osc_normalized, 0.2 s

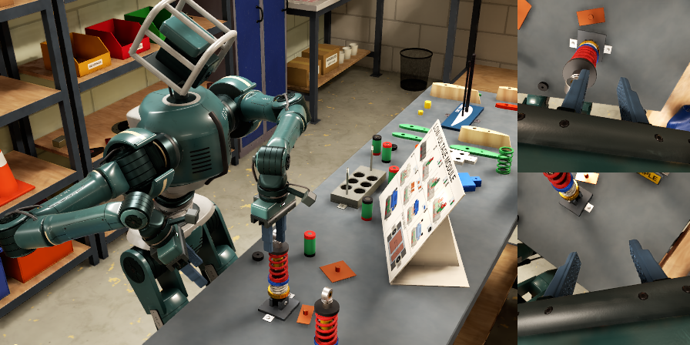R 329 -347 206, 38 38 -84, 71 -71 0, 66. L 430 -189 225, 0 0 -100, -6 -100 0, 38. Base. Camera 1084 -1223 1067, -49 73 -48, 84 54 -3

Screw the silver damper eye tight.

[0.000, 0.000, 0.000, 0.000, 0.000, 0.000, -0.20, -0.111, 0.001, -0.002, 0.009, -0.001, 0.096, 0.31, 0.000, 0.000, 0.000]
